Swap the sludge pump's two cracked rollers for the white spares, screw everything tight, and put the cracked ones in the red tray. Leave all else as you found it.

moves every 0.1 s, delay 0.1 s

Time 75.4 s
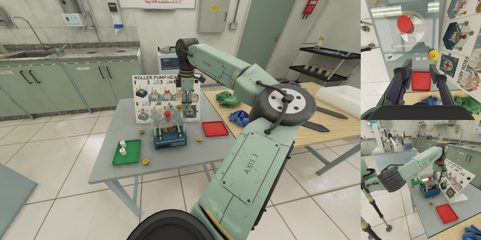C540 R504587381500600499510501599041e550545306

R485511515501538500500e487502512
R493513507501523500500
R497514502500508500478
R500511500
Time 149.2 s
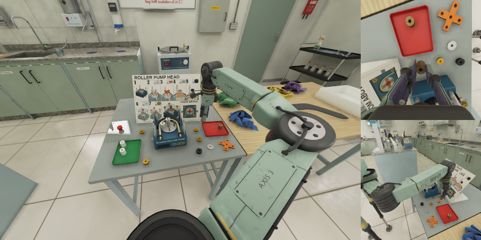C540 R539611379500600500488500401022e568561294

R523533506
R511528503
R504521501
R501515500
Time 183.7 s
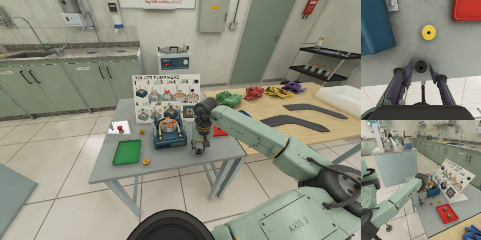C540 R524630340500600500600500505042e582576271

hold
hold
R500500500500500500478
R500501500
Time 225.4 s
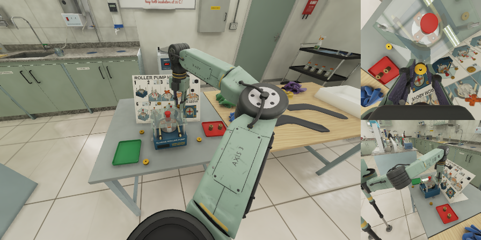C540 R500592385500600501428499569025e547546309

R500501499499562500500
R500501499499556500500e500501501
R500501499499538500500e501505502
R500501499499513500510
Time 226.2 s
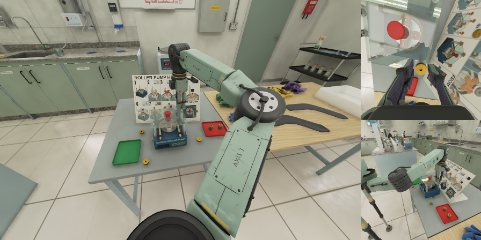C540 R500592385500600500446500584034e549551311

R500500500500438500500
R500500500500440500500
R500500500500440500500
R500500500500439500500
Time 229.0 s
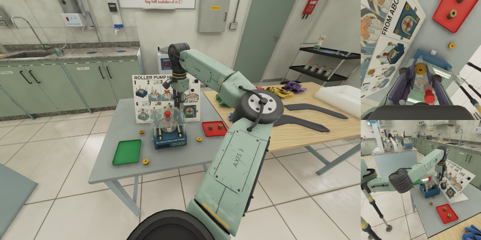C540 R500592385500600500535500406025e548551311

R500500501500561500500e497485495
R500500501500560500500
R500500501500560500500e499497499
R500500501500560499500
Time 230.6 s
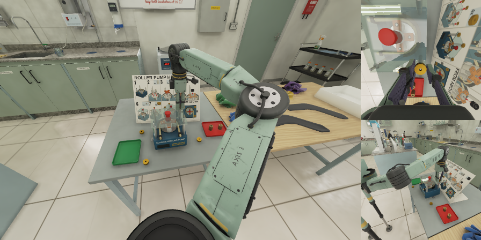C540 R500592385500600501496499600031e547546309

hold
hold
R500500500500500500500
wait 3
R500500500500475500500
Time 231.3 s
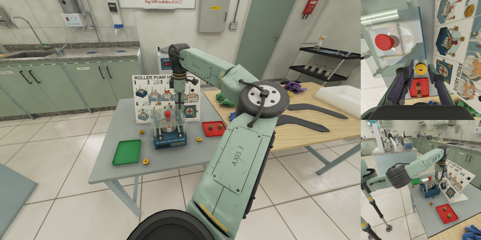C540 R500592385500600500500500600034e547545309

R500500500500450500500
R500500500500440500500
R500500500500439500500
R500500500500438500500
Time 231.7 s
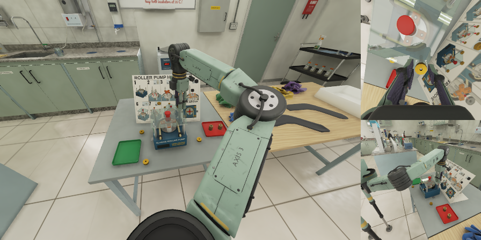C540 R500592385500600500429500570034e548550311

R500500500500438500500
R500500500500440500500
R500501500500440500500
R499500500500440501500
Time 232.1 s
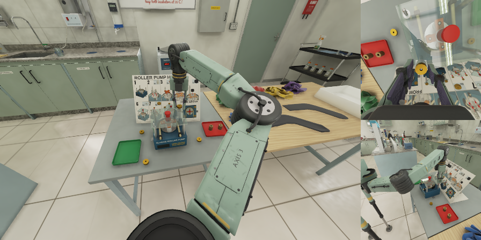C540 R500592385500600500401500488034e549554312

R500500500500438500500
R500500500500440500500e500502501
R500500500500440500500e500498499
R500500500500440500500
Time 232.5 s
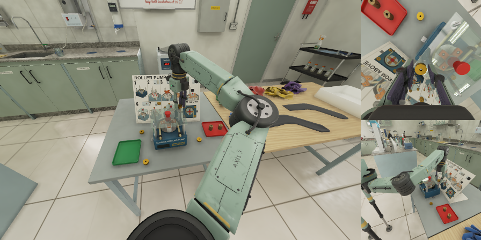C540 R500592385500600500448500415034e549556313

R500500500500439500500
R500500500500439500500e500497499
R500500500500439500500
R500500500500439500500
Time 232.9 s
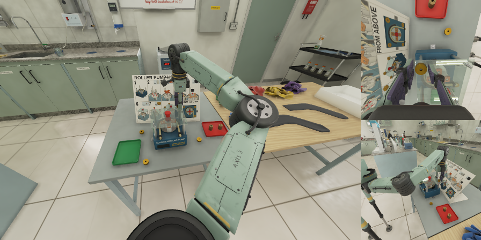C540 R500592385500600500535500406034e549556313

R500501501500439500500e499499501
R500500500500440500500e499494499
R500499499500440500500
R500500500500439500500
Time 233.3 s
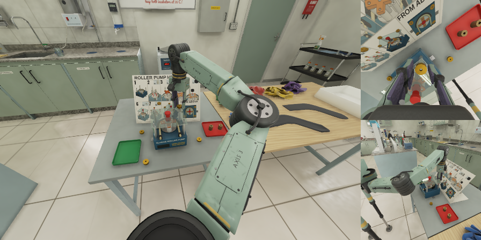C540 R500592385500600500595500468034e549557313

R500501501500442500484
R500500500500462500500
R500500500500489500500
R500500500500521500500
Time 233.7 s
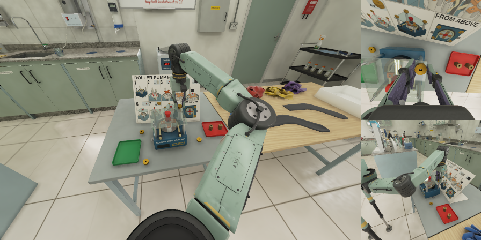C540 R500592385500600500597500524026e549559314

R499500500500547500500
R499500500500558500500
R500500500500561500492
R500500500500561500500
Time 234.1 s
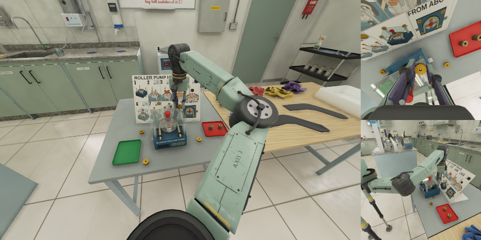C540 R500592385500600500591500459025e549557313

R500500500500562500500
R500500500500561500500e498487496
R500500501500560500500
R500500501500560500504
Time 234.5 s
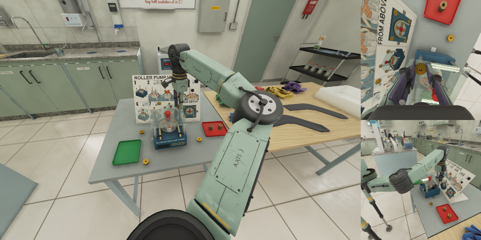C540 R500592385500600500512500401025e549551311

R500500501500560500500
R500500501500560500500
R500500501500560500500e498493498
R500500501500561500500e499498500
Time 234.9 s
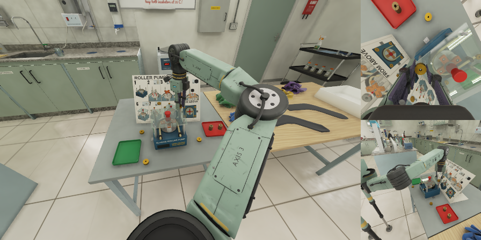C540 R500593385500600500431500428025e548547310

R500500501500561500500
R500500501500560500500e499500501
R501500501500560500500
R501500500500560500500e501503501
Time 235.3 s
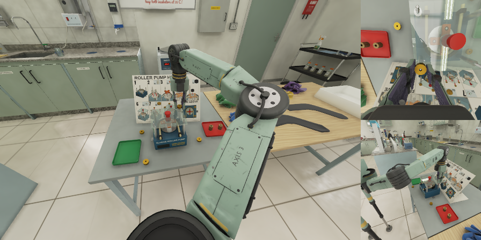C540 R500593385500600500400500509025e547546309

R501500500500562500500e500502502
R501500500500561500500
R501500500500561500500e499500502
R501500500500561500500
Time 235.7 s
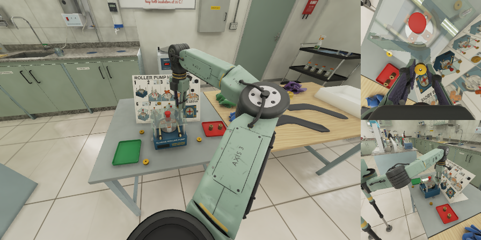C540 R500593385500600500445500584025e548546309

R501500500500557500500e500504503
R501500500499537500500
R500500500499512500510
R500500499500480500509e501507504
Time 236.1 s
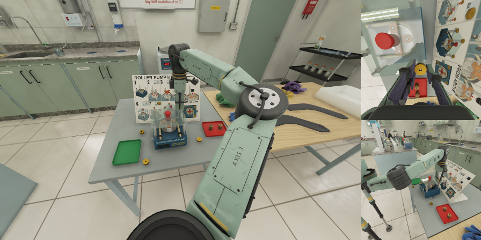C540 R500593385500600500497500600026e548547310

R500500499500453500500
R501500500500441500500
R500500501500440500500
R499500500500438500500
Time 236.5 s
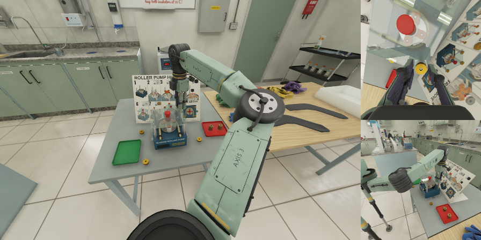C540 R500592385500600500428500569034e549552311

R500500500500440500500
R500500500500440500500
R500500500500440500500
R500500499500439500500
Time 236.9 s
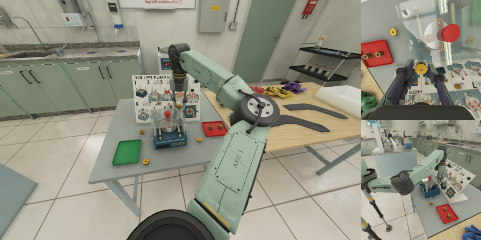C540 R500592385500600500401500486034e549556313

R500501500500440500500e500499499
R500500500500441500500
R500499500500439500500
R500500500500439500500e500498500
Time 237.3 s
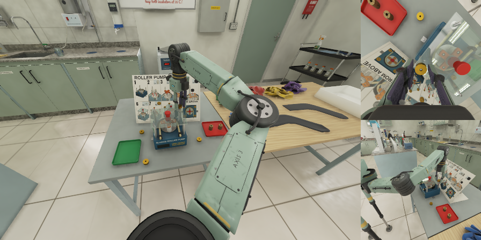C540 R500592385500600500449500414034e549557313

R500501500500440500500e500496499
R500500500500440500500
R500500500500439500500
R499500500500439500500e500495498
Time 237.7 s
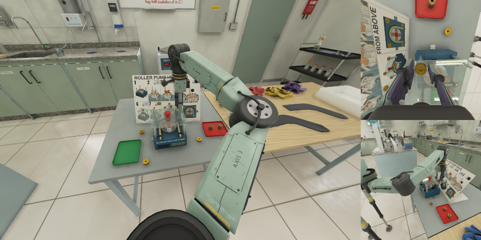C540 R500592385500600500535500406034e549558314

R500500500500439500500
R500499500500439500500
R500501500499440500500e500500499
R500501500500440500500e499494499
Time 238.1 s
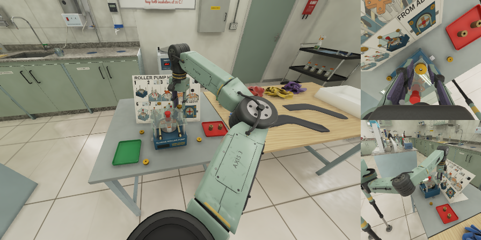C540 R500593385500600500595500469034e549557313

R500499500500442500481
R500499500500464500500
R500501500500484500500
R500500500
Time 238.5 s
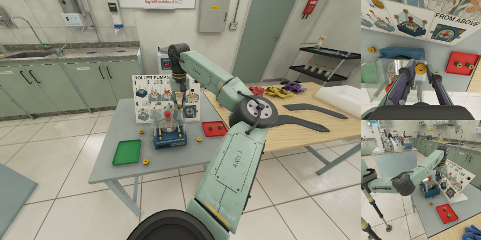C540 R500592385500600500597500525026e549557313

hold
hold
R500500500500524500500
R500500500500548500500
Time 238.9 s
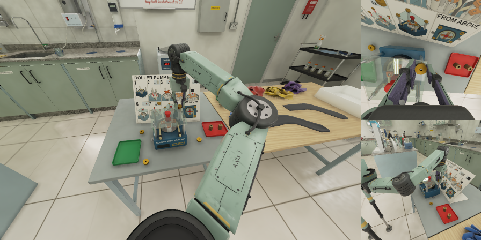C540 R500592385500600500599500514025e549557313

R500500500500558500500
R500500500500557500500
R500500500500557500500
R500500500500558500500
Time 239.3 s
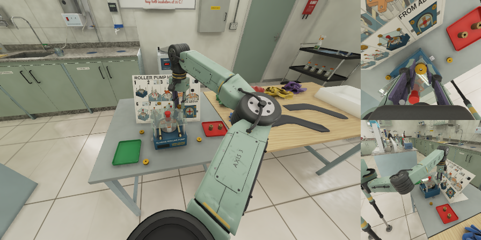C540 R500592385500600500576500435025e549553312

R500500500500558500500
R500500500500558500500e498486494
R500500500500559500500
R500500500500559500500
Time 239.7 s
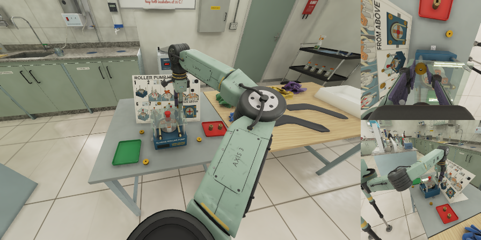C540 R500592385500600500500500400025e548548310

R500500500500558500500e500498499
R500500500500558500500
R500500500500558500500e500500500
R500500500500557500500e501503501
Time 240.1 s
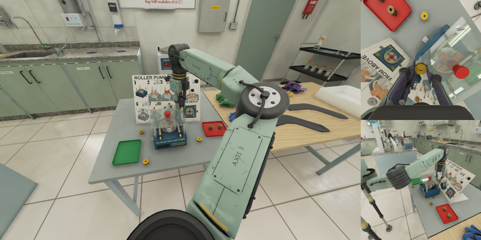C540 R500593385500600500424500434025e548546309

R500500500500558500500
R500500500500558500500e500501501
R500500500500558500500
R500500500500557500500e499499500
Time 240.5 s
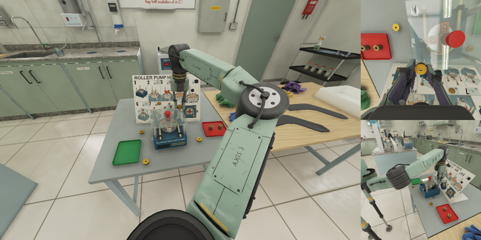C540 R500593385500600500401500514025e548546309

R500500500500558500500e500503502
R500500500500559500500
R500500500500558500500e500502502
R500500500500558500500
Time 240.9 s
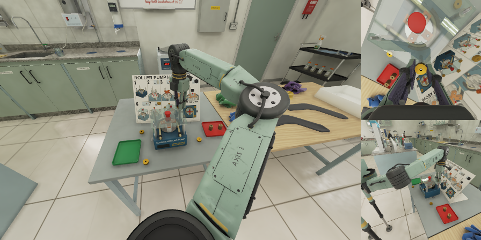C540 R500593385500600500446500584025e548547309

R500500500500557500500e499500501
R500500500500559500500e500502501
R500500500500559500500
R500500500500556500500
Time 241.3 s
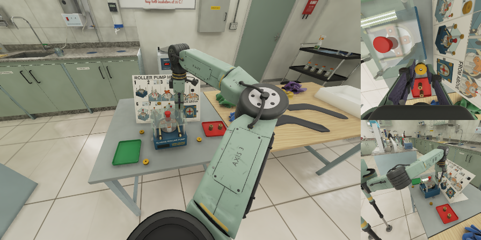C540 R500593385500600500527500596026e547546309

R500500499500537500500
R500500499499516500500
R500500500499506500500
R499500500500502500500
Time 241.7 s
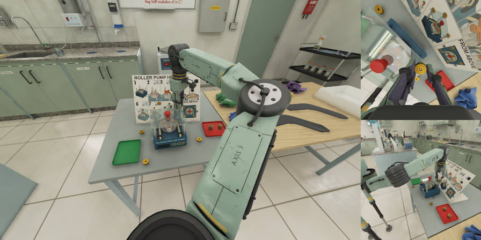C540 R500593385500600500557500582025e547544308

hold
hold
R499500500500500500510
R499500500500500500509
hold
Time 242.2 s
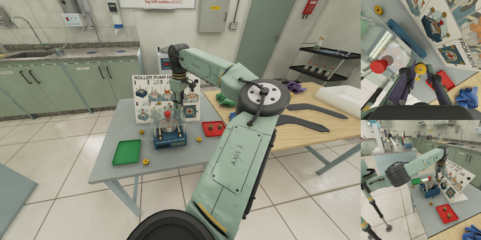C540 R500593385500600500558500582029e546544309

hold
R501495500500500500507
R501487500
R503483497500489500500
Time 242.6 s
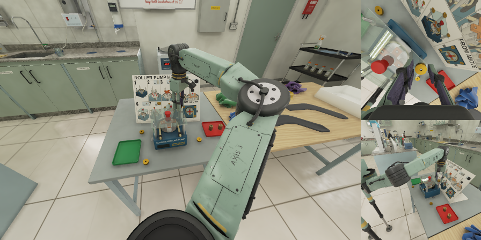C540 R500591385500600500558500582036e546543308

R509485491500470500500
R520493483500455501500e522508487
R530502475500449501500e533515480
R535512470500447500500e538519475
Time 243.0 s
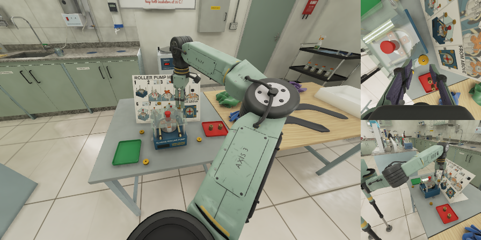C540 R506586380500600500513500599041e554546302

R534520469500448500500
R532529471499447500500
R529536475499447500500
R524542479499446500500e525530479
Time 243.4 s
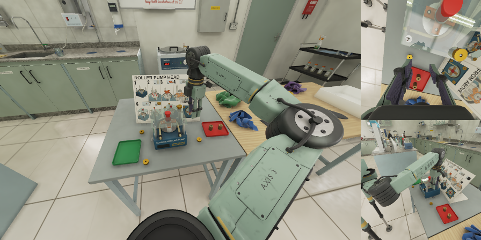C540 R520596367500600501439499580041e569557291

R518546484499446500500e519523481
R512548489500446500500e514524487
R506545494500447500500
R503538497500457500500
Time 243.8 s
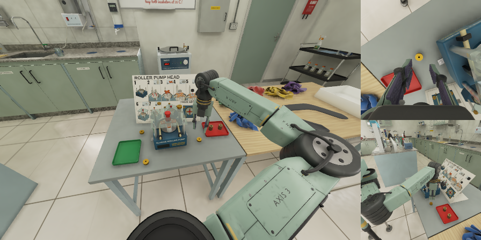C540 R527613361500600500403500523041e575565285

R501526499500478500500
R500516499
R500506500500499500500
hold
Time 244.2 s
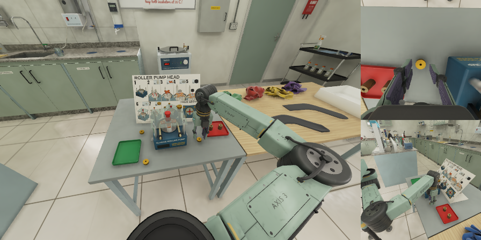C540 R527626360500600500402500482041e577573285

hold
hold
R500506500
R500512500
R500514500
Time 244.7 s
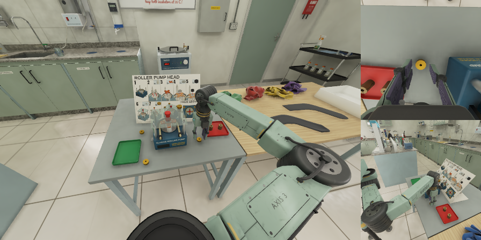C540 R527628360500600500402500482041e577574285

R500510500
R500506500
hold
hold
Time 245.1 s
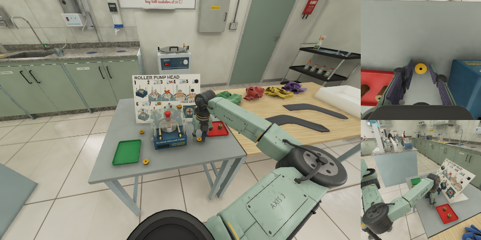C540 R527632360500600500402500482041e577576285

R500500500500500500478
hold
hold
hold
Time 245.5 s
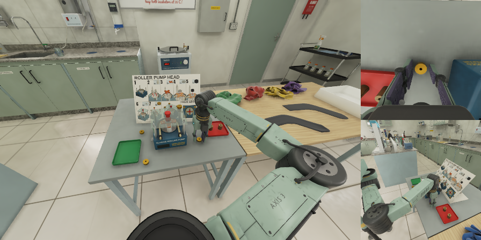C540 R527632360500600500402500482032e577576285

hold
hold
hold
R500500500500500500492
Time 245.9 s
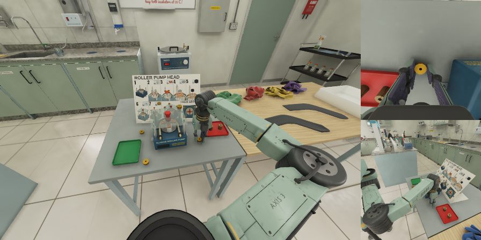C540 R527632360500600500402500482026e577576285

hold
hold
hold
hold
R500490500
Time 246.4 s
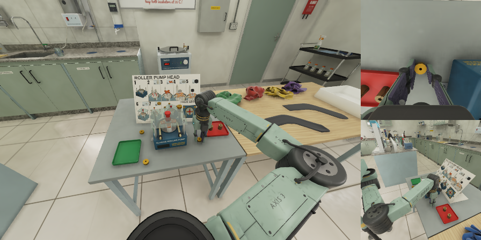C540 R527632360500600500402500482026e577576285

R499477500
R498461499
R497452499
R495453499
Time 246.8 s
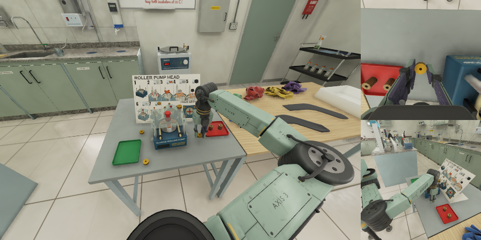C540 R527617360500600500402500482026e576568285

R494462499500496500500
R494472500500477500500e494480501
R495479499500457500500e494486503
R494481499500446500500e495487502
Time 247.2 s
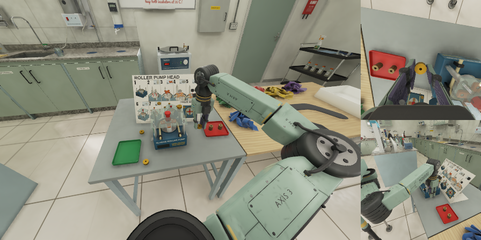C540 R525605360500600500408500461026e574562285

R494482499500444500500e495488502
R493482499500443500500
R492483498500445500500e495495505
R491484498500444500500e494491504
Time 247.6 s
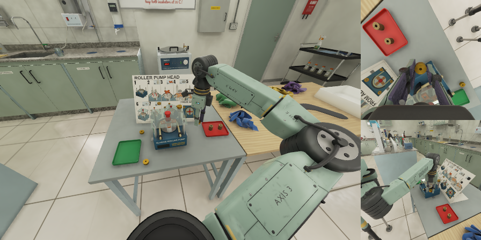C540 R522597359499600500466500406026e572558287

R490483498500443500500e494495507
R490484498500443500500e494492505
R489486498500444500500e494493505
R487486497500444500500e493491505
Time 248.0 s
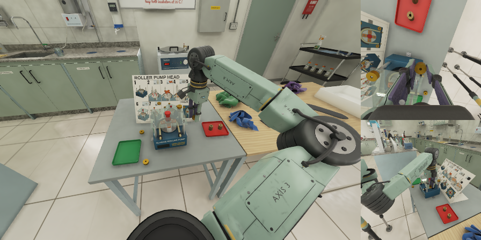C540 R517589358500600500556500417026e569554289

R486488498500444500500e493493506
R485489498500444500500e494499509
R484491497500444500500e493496508
R483494496500444500500e493498509
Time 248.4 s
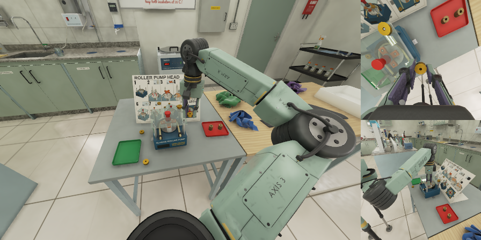C540 R510585357500600500599500485026e566552292

R483498496500446500500e494507512
R488505498500462500500
R495511499500480500500
R499513500500492500500
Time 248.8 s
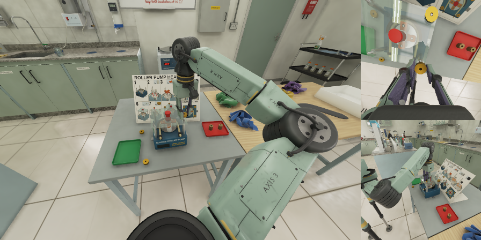C540 R505586356500600500591500542026e565556296

R500513500
R500513500e503502498
R500512500e503498495
R500507500e502497496
